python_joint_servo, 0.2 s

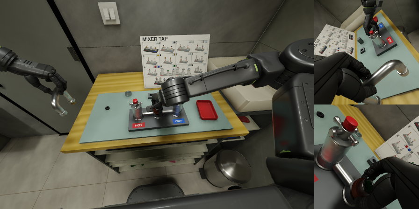R joints 111 35 -109 130 60 -68 88, 440 -41 70, 0 0 -100, 96 28 0, 34, tips 13 14 104, 21 61 105, 5 61 106, -8 33 50, -18 33 45. L joints 127 75 -109 98 130 -81 -48, 447 316 200, 0 0 -100, -28 96 0, 12, tips 13 -26 104, 19 -50 106, 5 -50 105, -8 -36 47, -18 -35 43. Torso joints 626. Base. Head -6 48. Camera 133 -7 444, 66 -7 -74, -10 -99 0
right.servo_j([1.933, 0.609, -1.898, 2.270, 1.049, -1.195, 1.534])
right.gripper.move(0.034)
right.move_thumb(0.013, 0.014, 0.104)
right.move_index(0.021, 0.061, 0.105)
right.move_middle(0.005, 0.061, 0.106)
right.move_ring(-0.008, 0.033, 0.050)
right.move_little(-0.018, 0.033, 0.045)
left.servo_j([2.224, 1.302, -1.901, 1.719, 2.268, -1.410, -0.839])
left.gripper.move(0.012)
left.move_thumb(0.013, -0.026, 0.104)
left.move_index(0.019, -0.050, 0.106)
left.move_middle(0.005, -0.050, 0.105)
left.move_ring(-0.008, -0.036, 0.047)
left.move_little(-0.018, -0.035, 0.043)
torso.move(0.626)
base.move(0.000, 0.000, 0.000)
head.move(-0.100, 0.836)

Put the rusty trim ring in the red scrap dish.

right.servo_j([1.962, 0.615, -1.873, 2.271, 1.098, -1.205, 1.513])
right.gripper.move(0.018)
right.move_thumb(0.015, 0.040, 0.097)
right.move_index(0.019, 0.047, 0.101)
right.move_middle(0.004, 0.046, 0.100)
right.move_ring(-0.008, 0.034, 0.048)
right.move_little(-0.018, 0.034, 0.044)
left.servo_j([2.225, 1.304, -1.900, 1.722, 2.268, -1.410, -0.837])
left.gripper.move(0.000)
left.move_thumb(0.017, -0.053, 0.093)
left.move_index(0.017, -0.034, 0.099)
left.move_middle(0.005, -0.040, 0.101)
left.move_ring(-0.009, -0.035, 0.047)
